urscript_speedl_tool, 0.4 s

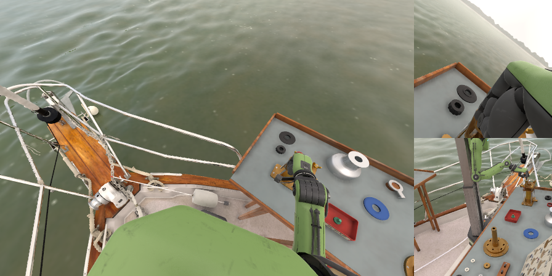R 370 580 243, 17 94 30, 45 -34 83, 0, tips 21 44 80, 18 47 124, 6 44 74, -10 40 66. Base. Camera 772, 0 83 55, 100 0 0

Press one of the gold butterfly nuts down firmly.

speedl(in_tool([-0.018, 0.047, 0.031, 0.09, 0.00, 0.15]), a=5)
rq_move(255)
set_thumb([0.000, 0.000, 0.000])
set_index([0.000, 0.000, 0.000])
set_middle([0.000, 0.000, 0.000])
set_ring([0.000, 0.000, 0.000])
set_base([0.000, 0.000, 0.000])
